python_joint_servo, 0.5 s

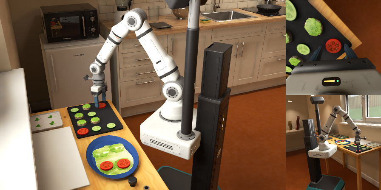R joints -10 27 119 0 34 0, 507 77 31, -1 0 -100, 16 -99 0, 71. Torso joints 392. Base. Camera -535 1289 870, 47 -76 -45, -85 -52 -1
arm.servo_j([-0.171, 0.477, 2.072, -0.003, 0.602, 0.008])
arm.gripper.move(0.071)
torso.move(0.392)
base.move(0.000, 0.000, 0.000)

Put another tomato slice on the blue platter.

arm.servo_j([-0.171, 0.505, 2.075, -0.003, 0.569, 0.009])
arm.gripper.move(0.051)
